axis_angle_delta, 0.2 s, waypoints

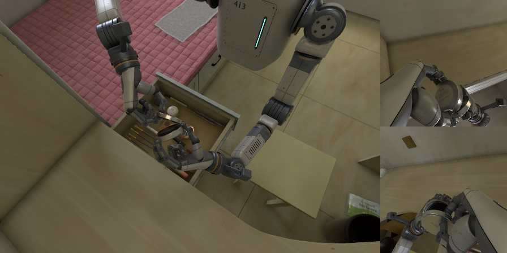R 468 -33 983, -17 81 -57, 98 8 -18, 0, tips 18 37 106, 19 53 107, 7 43 68, -10 40 61, -21 39 55. L 491 6 959, -28 -76 59, -95 29 -8, 65, tips 16 -7 124, 23 -87 126, 6 -88 125, -10 -43 55, -22 -42 51. Camera 596 163 1398, -31 -27 -91, -56 82 -6

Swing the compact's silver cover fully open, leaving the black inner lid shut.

right position: 0.1 0.0 0.0; rotation: 0.03 -0.89 -0.46 0.1; thumb: 0.1 1.1 -0.6; index: 0.2 -1.0 -0.6; middle: 0.0 0.0 -0.3; ring: 0.0 0.0 -0.3; little: 0.0 0.0 -0.2
left position: 0.0 0.0 0.0; rotation: 0.17 0.96 -0.24 0.1; gripper: 5.1; thumb: 0.2 -4.0 -0.7; index: -0.2 1.9 -0.2; middle: 0.0 2.0 -0.4; ring: 0.0 0.0 0.0; little: 0.0 0.0 0.0
